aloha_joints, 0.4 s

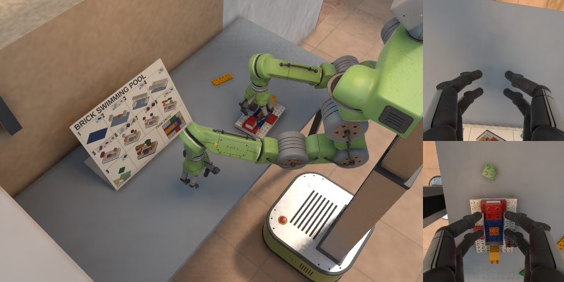R joints -43 -11 96 22 51 -135 89, 404 104 105, 0 0 -100, 100 9 0, 39, tips 19 -27 146, 18 27 146, -18 27 146, -18 -27 146. L joints 37 -22 89 40 52 -138 -70, 406 447 69, 0 0 -100, -8 100 0, 39, tips 19 27 147, 18 -28 146, -18 -27 146, -18 27 146. Torso joints 623. Base. Camera -45 920 1249, 36 -44 -82, -77 -64 0
[0.653, -0.378, 1.560, 0.702, 0.913, -2.403, -1.230, 0.31, 0.019, 0.027, 0.147, 0.018, -0.028, 0.146, -0.018, -0.027, 0.146, -0.018, 0.027, 0.146, -0.751, -0.199, 1.672, 0.390, 0.882, -2.362, 1.548, 0.31, 0.019, -0.027, 0.146, 0.018, 0.027, 0.146, -0.018, 0.027, 0.146, -0.018, -0.027, 0.146, 0.623, 0.000, 0.000, 0.000]

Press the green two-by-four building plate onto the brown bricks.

[0.653, -0.378, 1.559, 0.701, 0.912, -2.402, -1.230, 0.31, 0.019, 0.027, 0.147, 0.018, -0.028, 0.147, -0.018, -0.027, 0.146, -0.018, 0.027, 0.146, -0.751, -0.189, 1.659, 0.422, 0.925, -2.422, 1.591, 0.31, 0.019, -0.027, 0.146, 0.018, 0.028, 0.147, -0.018, 0.027, 0.147, -0.018, -0.028, 0.146, 0.623, 0.000, 0.000, 0.000]
